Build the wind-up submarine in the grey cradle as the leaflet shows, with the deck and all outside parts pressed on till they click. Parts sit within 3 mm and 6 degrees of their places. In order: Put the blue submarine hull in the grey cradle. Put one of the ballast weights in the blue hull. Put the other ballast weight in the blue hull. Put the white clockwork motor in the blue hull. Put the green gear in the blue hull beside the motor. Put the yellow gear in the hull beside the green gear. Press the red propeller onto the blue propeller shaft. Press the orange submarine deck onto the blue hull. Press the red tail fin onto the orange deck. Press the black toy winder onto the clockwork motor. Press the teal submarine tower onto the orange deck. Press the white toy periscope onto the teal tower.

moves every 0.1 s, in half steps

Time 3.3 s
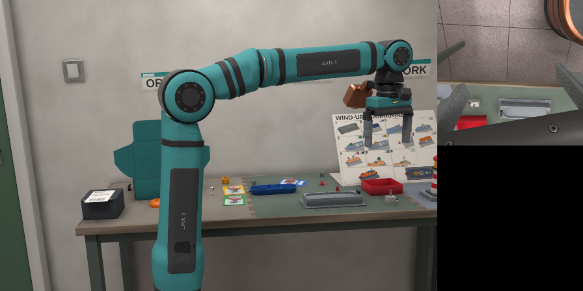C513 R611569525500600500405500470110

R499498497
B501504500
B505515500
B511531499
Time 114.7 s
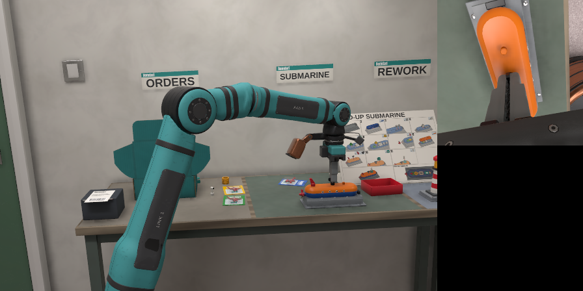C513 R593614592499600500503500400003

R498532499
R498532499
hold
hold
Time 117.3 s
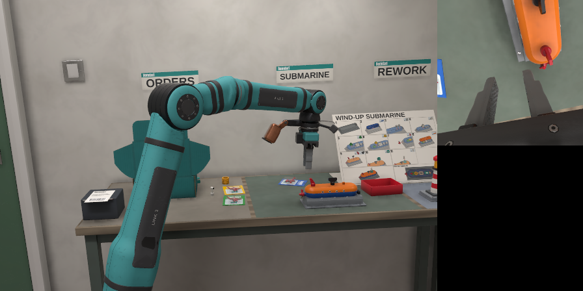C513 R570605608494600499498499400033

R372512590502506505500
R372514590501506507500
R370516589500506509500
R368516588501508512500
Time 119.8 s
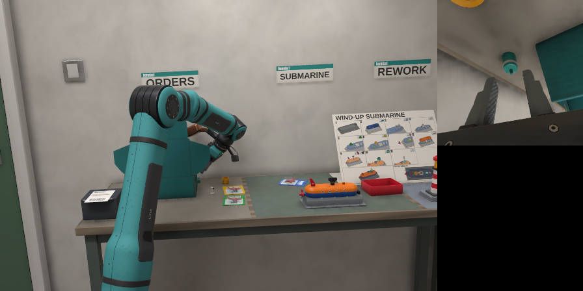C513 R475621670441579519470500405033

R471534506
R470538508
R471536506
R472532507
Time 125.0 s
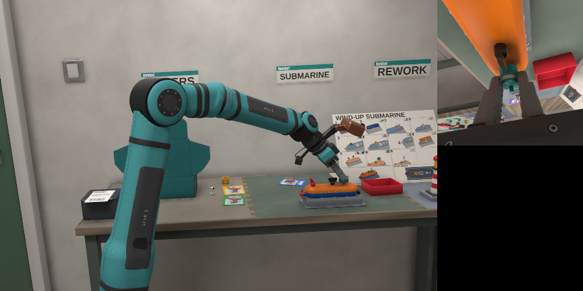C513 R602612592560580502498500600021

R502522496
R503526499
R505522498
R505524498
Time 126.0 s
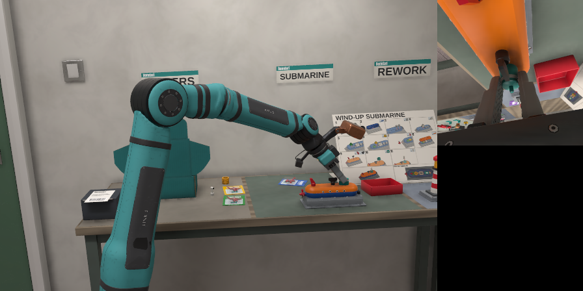C513 R602614592560580502498500600021

R497488496
hold
hold
hold
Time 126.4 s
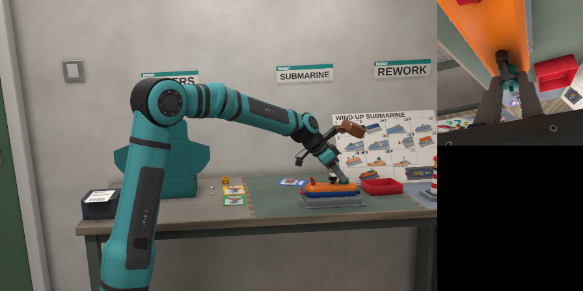C513 R602613592560580502498500600021

hold
R498500499
R498504499
hold
hold
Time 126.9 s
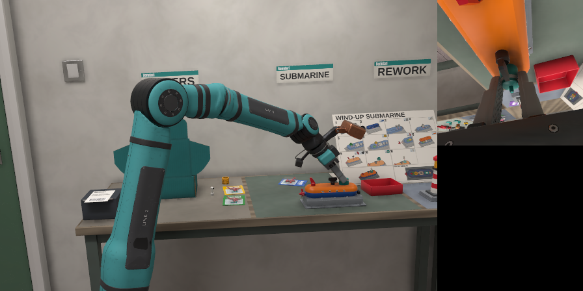C513 R602614592560580502498500600021

R499498497
hold
hold
R499498497500500500512
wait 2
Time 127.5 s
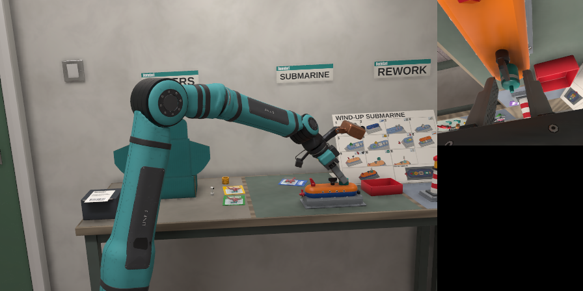C513 R602614592560580502498500600033

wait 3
R487482499
R475466497
R464452496
R457448497499502502500
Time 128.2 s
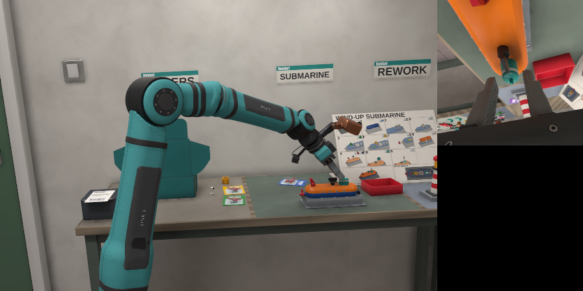C513 R598609592560580502498500600033

R438452504500508513500
R413458512501516527492
R377470522504528544500
R350486531505540555500
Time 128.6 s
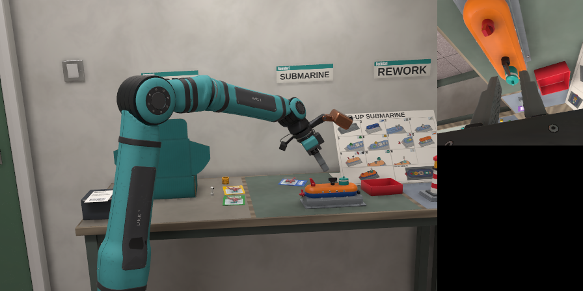C513 R584603594547588497508499600025

R335502540510548562500
R328512545514552564500
R328518547518550561500
R329518550519546558500
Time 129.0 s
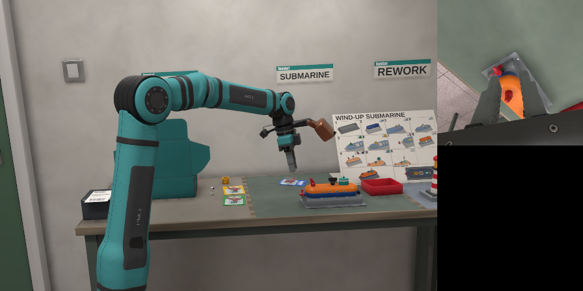C513 R557605602514599496535499594025

R330518551520542551500
R330520551522536548500
R333522550521530541500
R333524550521524536500
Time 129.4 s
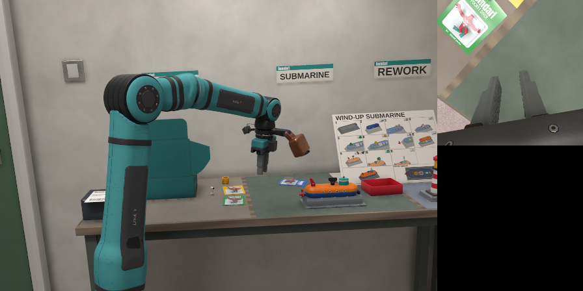C513 R530609610490599507554499584025

R336524549520520532500
R338528548519516529500
R345532549519514526500
R354536546519512525500
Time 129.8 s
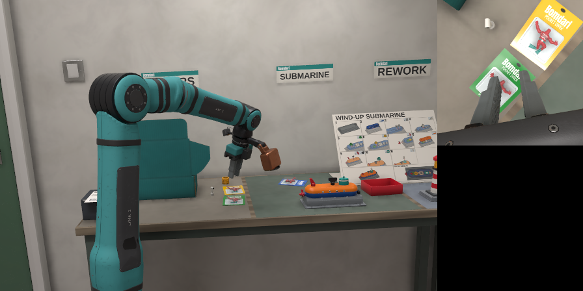C513 R504614619476595519561500579025

R381538541517510521500
R410534531514506518500
R449524520
R476512509504502506500
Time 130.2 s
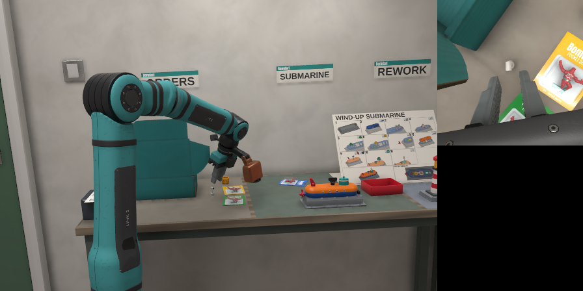C513 R490619624469591526564500577025

hold
hold
hold
R494514504502498501500
R487528509502496501500
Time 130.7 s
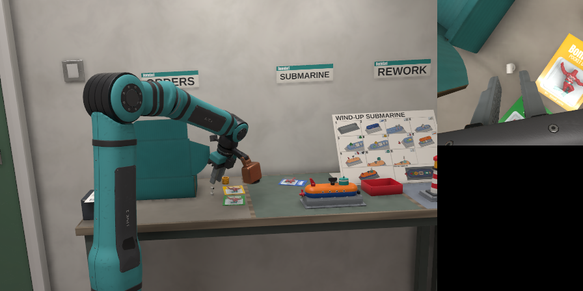C513 R490620624468591527564500577025

R481544513
R480550515
R479552512
R481548511
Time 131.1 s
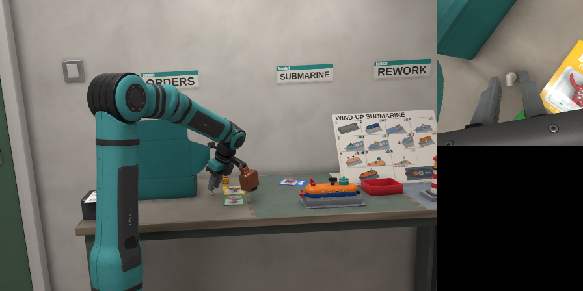C513 R487628627467590527563500578025

R486532507
R492516503
hold
R498498499
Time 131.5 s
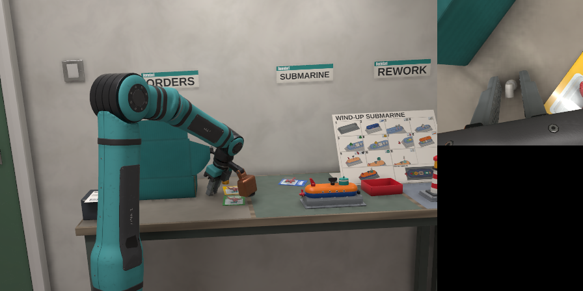C513 R485632628467590527563500578025

hold
hold
R499498497500500500476
hold
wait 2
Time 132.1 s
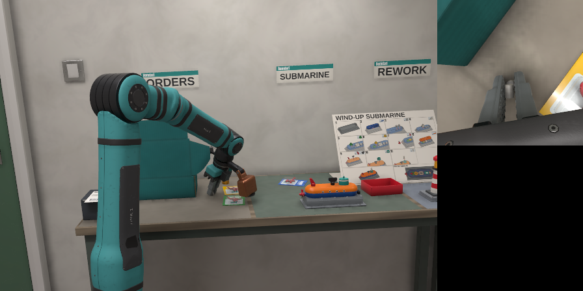C513 R485632628467590527563500578013

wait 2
R503486495
R511474492500498500500
R535456486500492500500
R561446482500484500500
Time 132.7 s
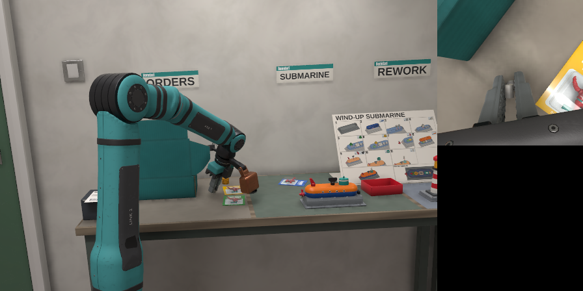C513 R488628627466590526561500579013

R600438481500478500500
R626434482500476500500
R645434482500478500500
R653438481500480500500
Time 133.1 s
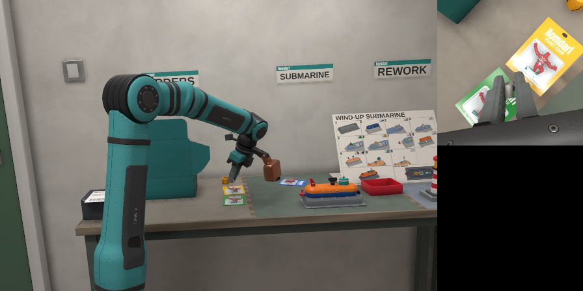C513 R508618624463590521550500586013

R655444476500478500500
R658450470500476500500
R657454461500474500500
R656458454501474498500
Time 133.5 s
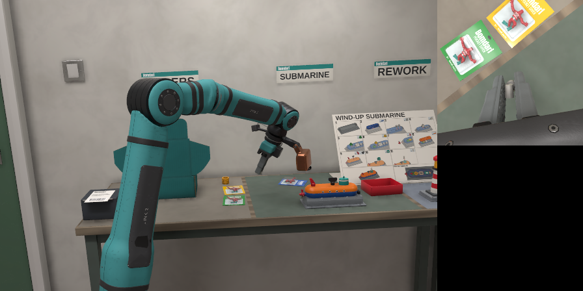C513 R534610619460590516538500592013

R655462447498472499500
R653466442498470499500
R653470437498468499500
R652472435500468500500
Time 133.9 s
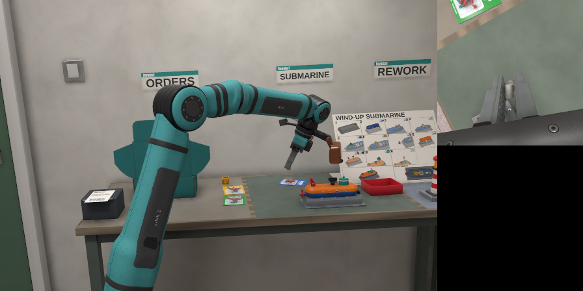C513 R559605610458590509522501597013

R653474433500466500500
R654478431500466500500
R652486430500462500500
R647494432500460500500
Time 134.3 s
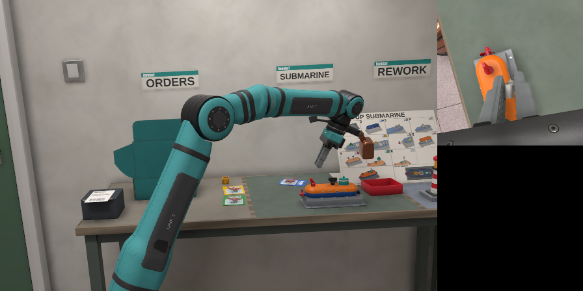C513 R584602600457590501503500600013

R624508439498458499500
R595520452498460499500
R557526469498470499500
R527524484
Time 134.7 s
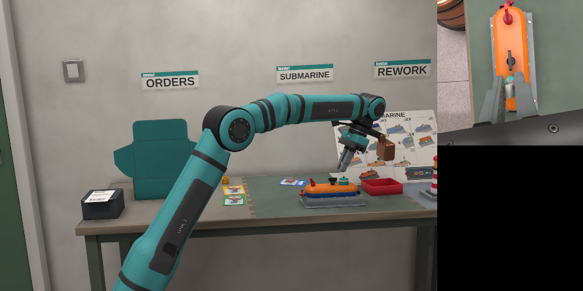C513 R599605592458590492482501598013

R507516494
hold
hold
hold
hold
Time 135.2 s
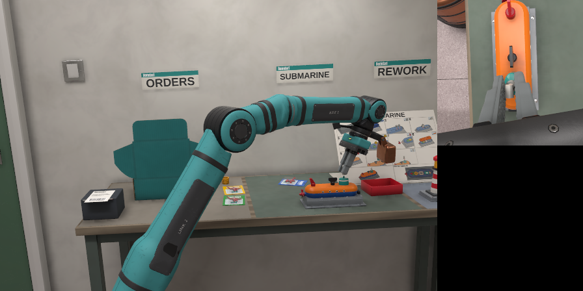C513 R600607592458591491481501598013

R499500497
R499504497503500499500
R499510497
R499514497
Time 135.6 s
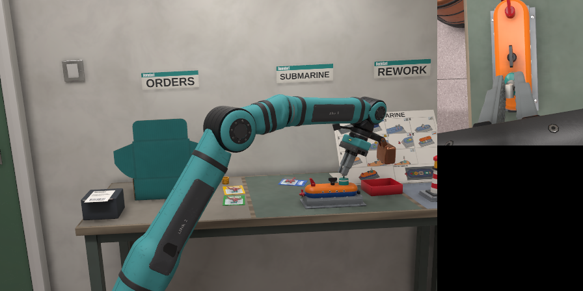C513 R600608592459591492481500598013

R497518496
R497522496
R495528497
R495524497
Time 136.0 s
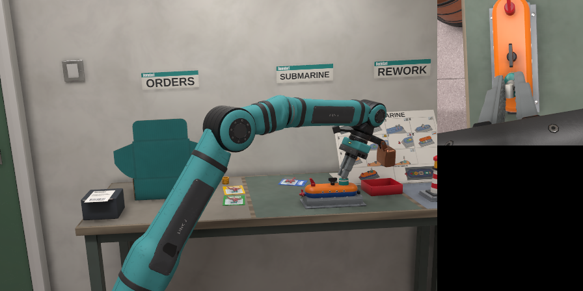C513 R600610592459591492481500598013

R495524497
hold
R495524497
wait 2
R496512498
R498502499
R499494497
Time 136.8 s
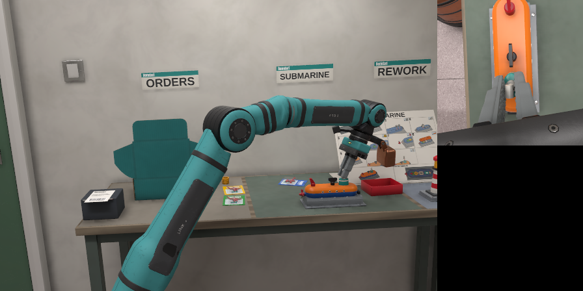C513 R600610592459591492481500598013

R499490497
hold
R497490496
hold
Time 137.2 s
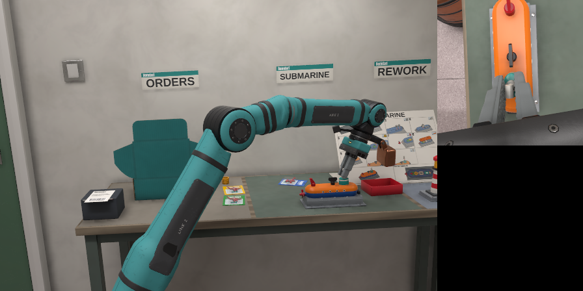C513 R600610592459591492481500598013

hold
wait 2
R498498499
R498502499
hold
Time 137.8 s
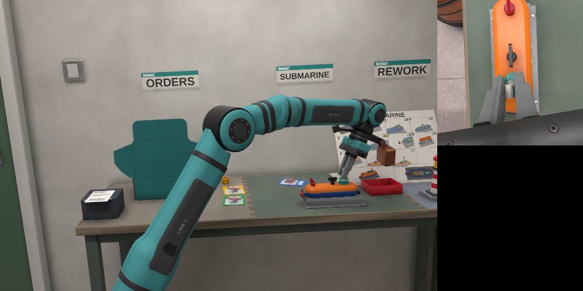C513 R600610592459591492481500598013

R499500497
hold
hold
R499498497500500500510
hold
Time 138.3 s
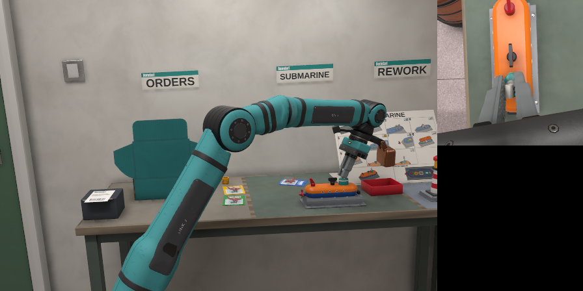C513 R600610592459591492481500598019

hold
hold
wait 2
R509476500
R517454501
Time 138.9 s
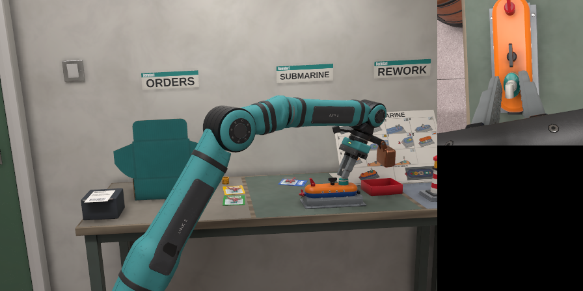C513 R600610592459591492481500598023

R527436504
R529428505501500498500
R523414502504500486500
R515398501506500474527
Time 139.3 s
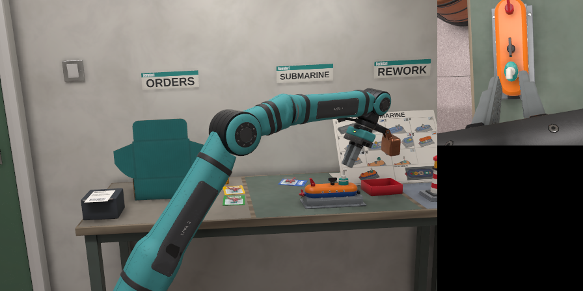C513 R604601593459591492481500598023

R509392500507500466500
R505400498507500466500
R505434498
R503464499503500488500
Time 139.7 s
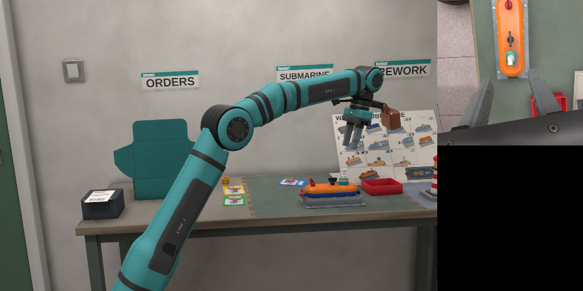C513 R606584593477597496481500598050

hold
hold
hold
hold
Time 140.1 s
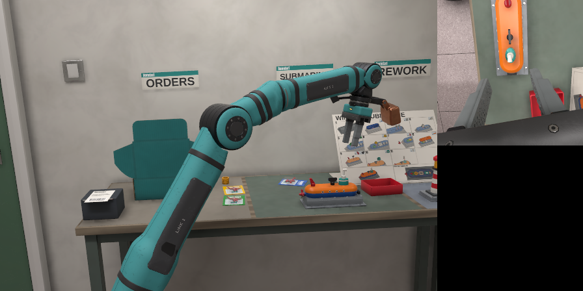C513 R606582593478598496481500598050

hold
hold
hold
hold
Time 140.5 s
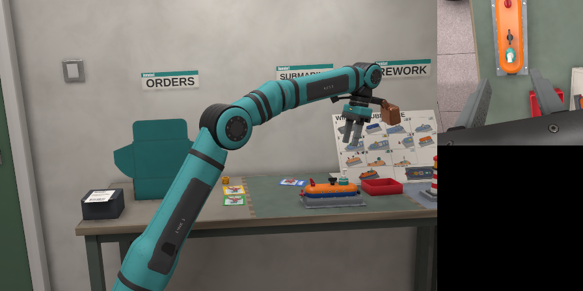C513 R606582593478598496481500598050

hold
hold
hold
hold
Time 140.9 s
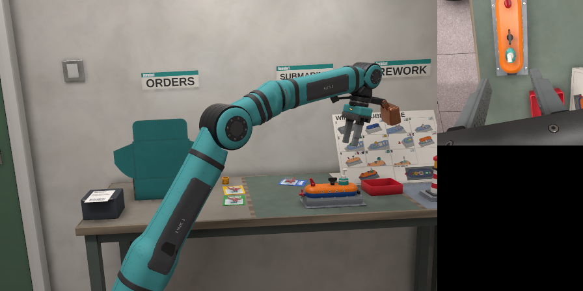C513 R606582593478598496481500598050

done
